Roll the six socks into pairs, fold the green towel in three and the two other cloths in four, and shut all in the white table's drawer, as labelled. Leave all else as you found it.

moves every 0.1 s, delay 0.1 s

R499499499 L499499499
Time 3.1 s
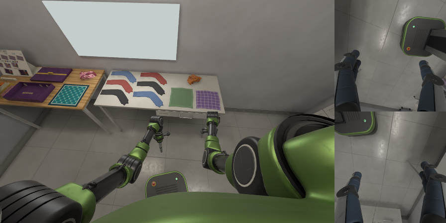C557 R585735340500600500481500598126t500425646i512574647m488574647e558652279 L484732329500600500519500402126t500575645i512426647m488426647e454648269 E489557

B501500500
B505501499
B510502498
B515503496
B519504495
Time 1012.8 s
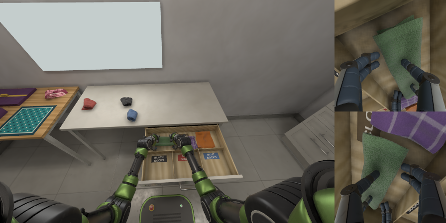C548 R511724361487598515546520413046t500468645i512531647m488531647e551657256 L477724359512598517540480589047t500533646i512469647m488469647e446657251 E497549

R500473498500496500500t500480500i500521500m500521500 L500473498500504500500t500520500i500480500m500480500
R500466498500495500500t500475500i500526500m500526500 L500466497500505500500t500525500i500474500m500474500
R502462499500493500500t500475500i500527500m500527500 L500462499500507500500t500527500i500475500m500474500
R503460500500491499500t500476500i500524500m500524500 L499460500499509501500t500522500i500475499m500475499
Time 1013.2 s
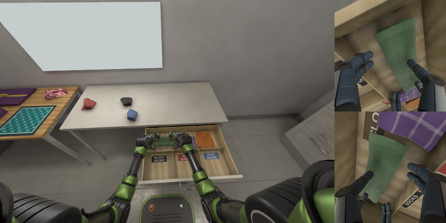C548 R511717361486598515549520415083t500449646i512550647m488550647e552657255 L477717359513598516543480588083t500551646i512451647m488451647e446657250 E497549

R506460501500489497500 L497460502499512503500i500484499m500484499
R508460501500487496500i500507499m500507499 L495460504499514504500t500508499
R510461501500486495500 L493460505500515505500
R511462502500485495500t500499500 L493460505500516505500
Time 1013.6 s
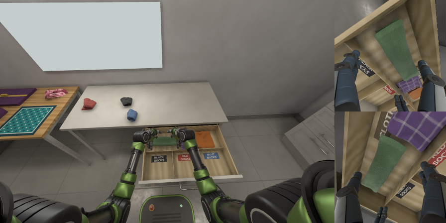C548 R513702361488598513561518423126t500425646i512573647m488573647e552657257 L476703360512598514556482581126t500574646i512426646m488426646e446657253 E497549

R512463502500484494500 L492462506500517506500
R514464503500484494500 L491464507500518506500
R515466504500484494500 L491466509500518506500
R516467506501483494500 L490467510501518506500
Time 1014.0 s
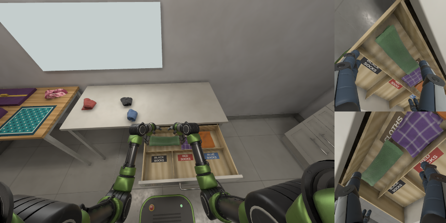C548 R517692362491599512573515433126t500425646i512574647m488574646e551657261 L474692362508599513570485570126t500575645i512426646m488426646e446656258 E497549

R517469509501483494500 L490468511501518506500
R517470513502483495500 L489469513501518506500
R518472518502483495500 L489471516501518505500
R518473521502484495500 L489473518501517505500
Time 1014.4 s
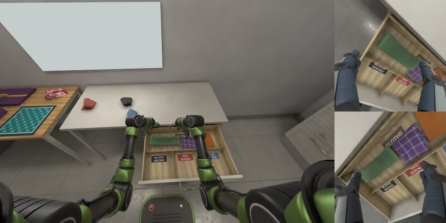C549 R522681365495599512585510449126t500425646i512574647m488574646e551655268 L470681365504599513584490554126t500575645i512426646m488426646e446654267 E497549

R518475524502485495500 L488475519502516504500
R518477526501485496500 L489477520502516504500
R519479528502486496500 L488479520502515504500
R518481529502486497500 L489481521502515503500
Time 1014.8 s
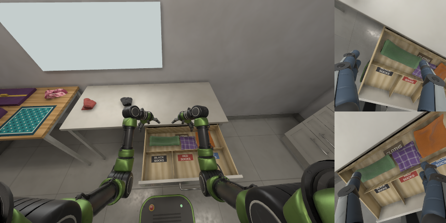C549 R529672374499599514594506467126t500425646i512574647m488574646e552651282 L466672372501599514594494535126t500575645i512426646m488426646e445649279 E497549

R518483530502487497500 L489483522502514503500
R518484531502487497500 L489485522502513503500
R518486532502488497500 L488486522502513503500
R518487532503488497500 L488488522502513503500
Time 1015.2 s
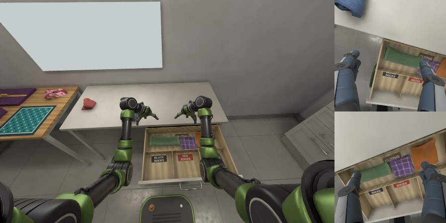C549 R535667383500599516598504481126t500425646i512574647m488574646e553647291 L463667379500599516598496521126t500575645i512426646m488426646e444646286 E497549

R518489532503489498500 L489489523503513502500
R518491531503489498500 L489491522503512502500
R515493526502491498500 L491493518502509502500
R511495520501493499500 L493495513501507501500
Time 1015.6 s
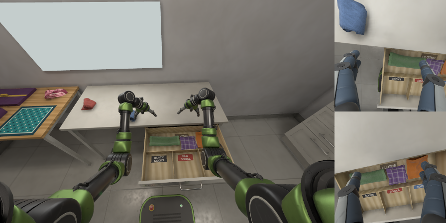C549 R541664394500598519600501494126t500425646i512574647m488574646e556640301 L459664387500598519600499506126t500575645i512426646m488426646e443641295 E497549

R506496511501496499500 L496497507
hold
R500498500
hold
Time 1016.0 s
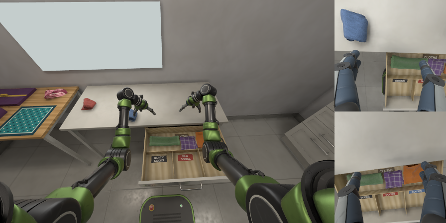C549 R543663399500598520600500500126t500425646i512574647m488574646e557636306 L457663390500598519600500500126t500575645i512426646m488426646e442638298 E497549

L500499499
hold
B501502500
B503506500
